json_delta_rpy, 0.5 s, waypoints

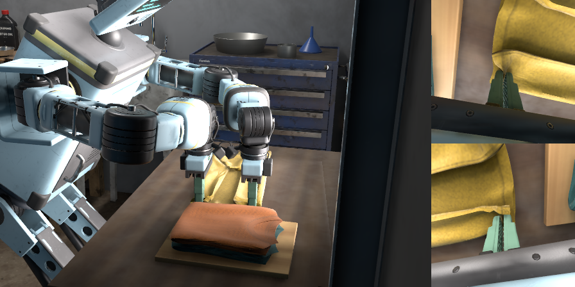R 414 -117 17, 1 0 -100, 8 -100 0, 5. L 546 -107 16, 1 0 -100, -9 100 0, 4. Base. Camera 745 -1280 575, -23 92 -32, 97 25 1

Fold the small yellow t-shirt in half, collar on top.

{"right": {"position": {"x": 0.0, "y": 1.6, "z": 3.3}, "rotation": {"roll": 0.2, "pitch": 0.2, "yaw": 0.1}, "grip": 0.05}, "left": {"position": {"x": 0.2, "y": 1.9, "z": 2.4}, "rotation": {"roll": 0.2, "pitch": 0.1, "yaw": 0.0}, "grip": 0.05}, "base": {"forward": 0.0, "left": 0.1, "turn_left": 0.0}}
